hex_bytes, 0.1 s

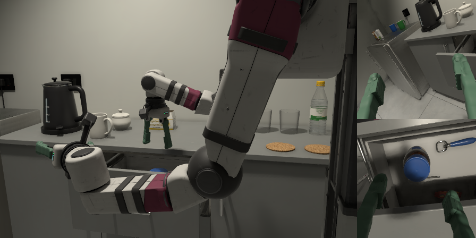R -80 309 1056, 0 100 0, -79 0 62, 84. L -274 227 740, -49 9 87, 86 17 47, 100. Camera 1157, -1 21 98, 100 2 0

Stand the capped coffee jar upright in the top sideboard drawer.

8008008008008008002A1800800800800800800000
